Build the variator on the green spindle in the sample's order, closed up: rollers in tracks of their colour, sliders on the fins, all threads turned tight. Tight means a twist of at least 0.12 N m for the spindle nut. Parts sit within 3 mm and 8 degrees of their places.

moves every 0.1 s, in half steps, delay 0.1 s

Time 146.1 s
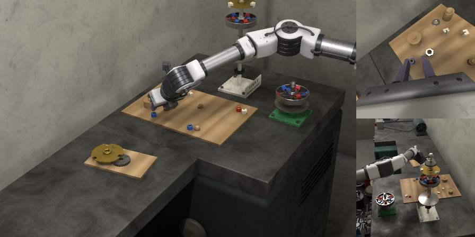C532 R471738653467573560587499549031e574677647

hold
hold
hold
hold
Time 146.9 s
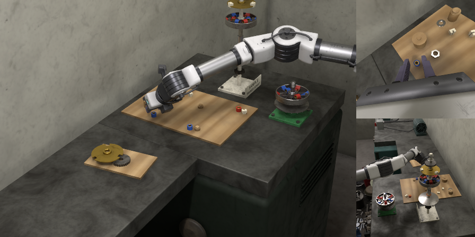C532 R468740653466571561587500549031e572679644

R501512497
R500510500
R500510500
R500512500
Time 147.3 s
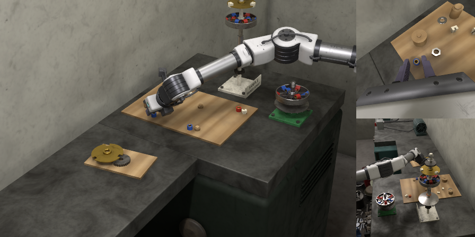C532 R468742653465571561587500550031e572681644

R500512500
R500512500
R500512500
R500512500
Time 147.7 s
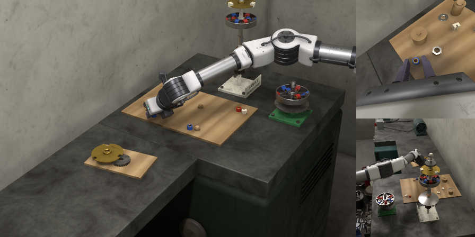C532 R468745653465571561587500550031e572682644

R500512500
R500500500
hold
hold
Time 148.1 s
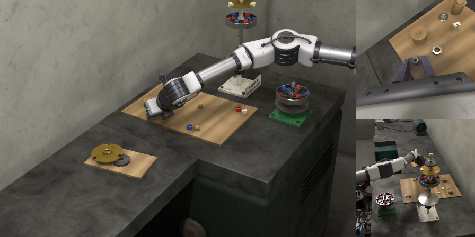C532 R468745653465571561587500550031e572682644

hold
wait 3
R500500500501500502497
hold
R500502500500500500500
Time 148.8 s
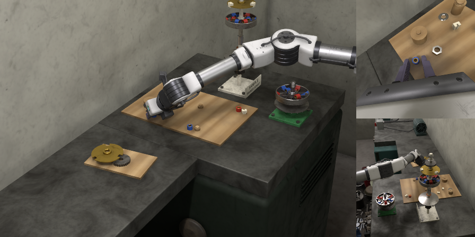C532 R468745653464570561587500550031e572682644

hold
R500502500500500500497
hold
R500502500500500500497
